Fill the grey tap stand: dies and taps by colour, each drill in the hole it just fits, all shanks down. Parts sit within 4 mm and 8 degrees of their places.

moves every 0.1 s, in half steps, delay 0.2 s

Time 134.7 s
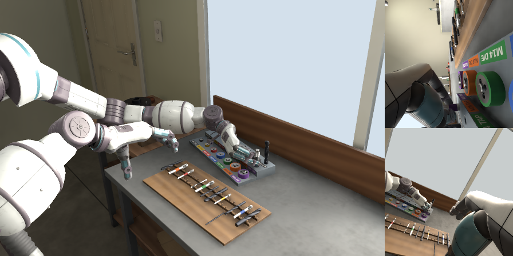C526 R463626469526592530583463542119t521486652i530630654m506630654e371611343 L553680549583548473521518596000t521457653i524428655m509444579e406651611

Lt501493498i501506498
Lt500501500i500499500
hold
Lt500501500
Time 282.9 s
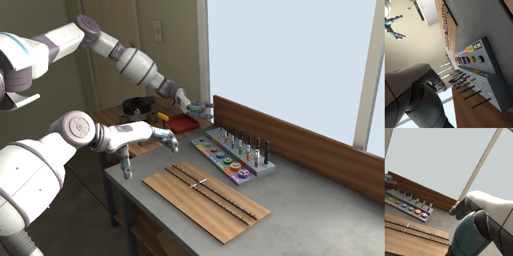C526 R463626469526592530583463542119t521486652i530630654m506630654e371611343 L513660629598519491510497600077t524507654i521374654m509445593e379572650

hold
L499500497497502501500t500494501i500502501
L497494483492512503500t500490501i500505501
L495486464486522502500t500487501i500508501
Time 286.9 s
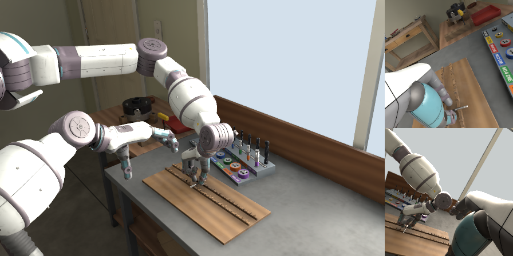C526 R463626469526592529583463542119t521486652i530630654m506630654e371611343 L496687530503600502576499435003t522459653i524425655m509445593e457588591

hold
Lt500498500i500502500
Lt500495500i501505500
Li501505500
Lt500495500i501506500
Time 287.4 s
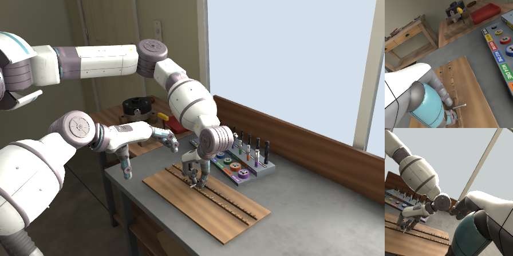C526 R463626469527592530583463542119t521486652i530630654m506630654e371611343 L496688530503600501576498435002t522458653i524426655m509445593e457588591

Lt500501500i501506500
Li501506500
Lt500497499i500504498
Lt501491497i501507496m500500497
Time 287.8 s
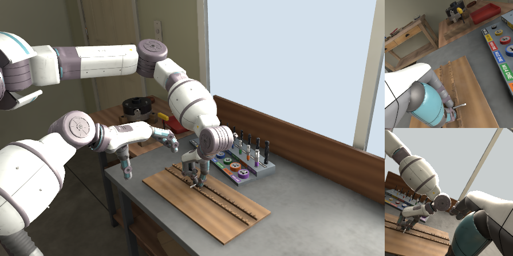C526 R463626469526592530583463542119t521486652i530630654m506630654e371611343 L496688530503600501576498435000t522456653i525432656m509445593e457588591

Lt501485496i501510495m500501496
Lt501487496i502510496
Lm500500496
L498500499503500499500i502511496m500500496
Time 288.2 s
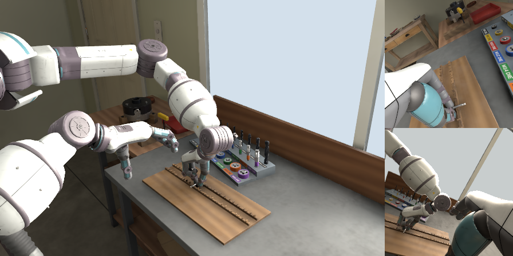C526 R463626469526592530583463542119t521486652i530630654m506630654e371611343 L496688530503600501576498435000t521453653i525433654m509446590e457588591

L496500496512500484500m500500496
L492500494526500466500m500500496e512490481
L488502492541502449500
L487504491550502440500m500500496
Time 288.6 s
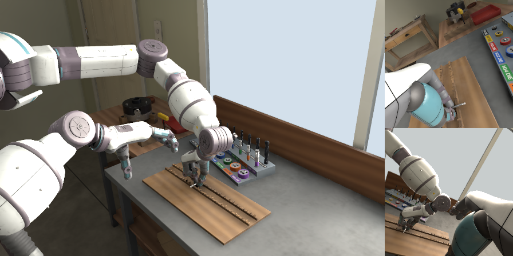C526 R463626469526592529583463542119t521486652i530630654m506630654e371611343 L496688530510599507576497435000t521452653i525433654m509446585e458588589

L487510489551500438500
L489512490545500442500m500499497
L494508495529500463500
L498500499
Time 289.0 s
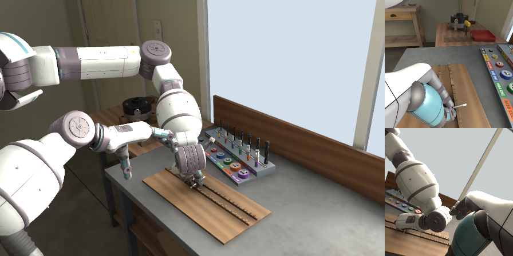C526 R463626469526592529583463542119t521486652i530630654m506630654e371611343 L495688529548580537572488432000t522452653i525433654m509446581e463590577

L501482503
L502466505497498501500
L506450514486494506500e487462545
L508444529472490511500
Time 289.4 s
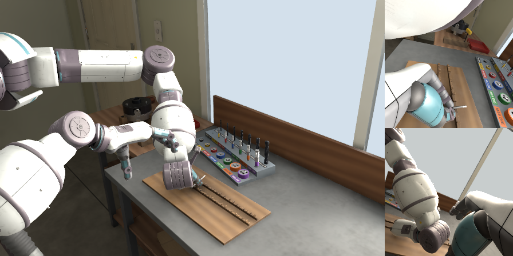C526 R463626469526592530583463542119t521486652i530630654m506630654e371611343 L495686529556570543571486431000t521452653i525433654m509445580e463590576

L514446547458482517500
L515456563448474523500
L521466575443468525500
L523472579443466525500
